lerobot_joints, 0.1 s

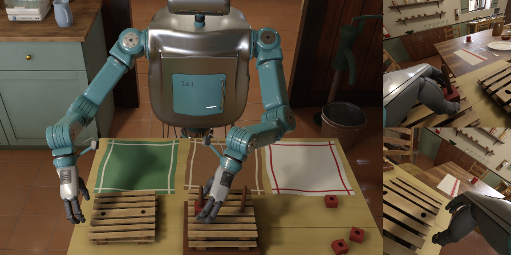R joints 53 35 -14 81 46 -78 12, 642 -344 871, 0 21 -98, 100 -1 0, 69, tips 15 5 125, 21 88 126, 4 89 126. L joints 66 8 -40 76 36 -69 50, 667 2 906, 0 -50 -87, -100 0 0, 54, tips 15 -13 124, 22 -81 126, 4 -83 126. Torso joints 228. Base. Camera 1398 -28 1779, -78 0 -62, 0 100 0
{"right_j1.pos": 52.8, "right_j2.pos": 35.5, "right_j3.pos": -13.8, "right_j4.pos": 80.9, "right_j5.pos": 45.8, "right_j6.pos": -77.8, "right_j7.pos": 11.8, "right_grip.pos": 71, "right_thumb_x.pos": 14.9, "right_thumb_y.pos": 5.0, "right_thumb_z.pos": 125.0, "right_index_x.pos": 20.7, "right_index_y.pos": 88.2, "right_index_z.pos": 125.8, "right_middle_x.pos": 4.1, "right_middle_y.pos": 88.9, "right_middle_z.pos": 125.7, "left_j1.pos": 66.5, "left_j2.pos": 8.3, "left_j3.pos": -40.1, "left_j4.pos": 75.7, "left_j5.pos": 35.9, "left_j6.pos": -68.8, "left_j7.pos": 49.8, "left_grip.pos": 56, "left_thumb_x.pos": 15.1, "left_thumb_y.pos": -13.3, "left_thumb_z.pos": 124.4, "left_index_x.pos": 21.6, "left_index_y.pos": -80.6, "left_index_z.pos": 125.8, "left_middle_x.pos": 4.1, "left_middle_y.pos": -83.0, "left_middle_z.pos": 125.5, "t1.pos": 228.2, "forward.pos": 0.0, "left.pos": 0.0, "turn_left.pos": 0.0}

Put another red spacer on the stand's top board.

{"right_j1.pos": 52.8, "right_j2.pos": 35.5, "right_j3.pos": -13.7, "right_j4.pos": 81.0, "right_j5.pos": 45.8, "right_j6.pos": -77.9, "right_j7.pos": 11.8, "right_grip.pos": 71, "right_thumb_x.pos": 15.3, "right_thumb_y.pos": 5.3, "right_thumb_z.pos": 124.9, "right_index_x.pos": 20.7, "right_index_y.pos": 88.4, "right_index_z.pos": 125.7, "right_middle_x.pos": 4.2, "right_middle_y.pos": 88.7, "right_middle_z.pos": 125.7, "left_j1.pos": 67.5, "left_j2.pos": 8.2, "left_j3.pos": -39.7, "left_j4.pos": 76.4, "left_j5.pos": 36.3, "left_j6.pos": -70.4, "left_j7.pos": 50.2, "left_grip.pos": 53, "left_thumb_x.pos": 15.3, "left_thumb_y.pos": -13.2, "left_thumb_z.pos": 124.4, "left_index_x.pos": 21.6, "left_index_y.pos": -80.8, "left_index_z.pos": 125.8, "left_middle_x.pos": 4.1, "left_middle_y.pos": -77.0, "left_middle_z.pos": 125.5, "t1.pos": 228.2, "forward.pos": 0.0, "left.pos": 0.0, "turn_left.pos": 0.0}
